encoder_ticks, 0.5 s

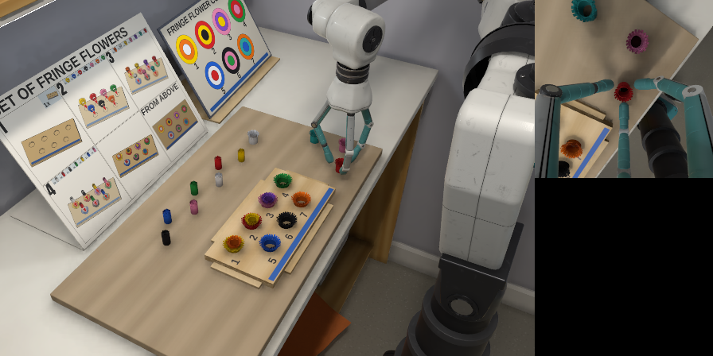R joints 102 65 -108 136 -95 81 68, 317 -202 44, 0 0 -100, -100 -4 0, 34, tips 0 -23 200, 21 12 199, -20 12 200. Torso joints 312. Base. Camera 10 626 756, 38 -65 -66, -86 -51 0
3212,2789,821,3593,965,2966,2824,34,0,-23,200,21,12,199,-20,12,200,312,0,0,2048

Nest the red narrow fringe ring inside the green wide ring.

3211,2789,820,3593,964,2965,2824,22,0,-17,200,17,10,199,-14,8,200,312,0,0,2048
